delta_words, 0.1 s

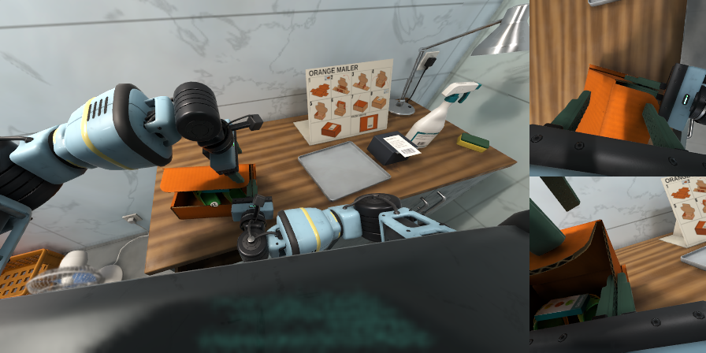R -40 447 344, -7 11 99, 100 0 7, 2. L -72 349 335, 19 93 32, 12 31 -94, 78. Base. Head -8 50. Camera 573, 0 77 64, 100 0 0

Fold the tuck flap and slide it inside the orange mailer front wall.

R down 1 near 1 tipaway 0 close 2 L right 0 tipaway 0 close 1 B500500500
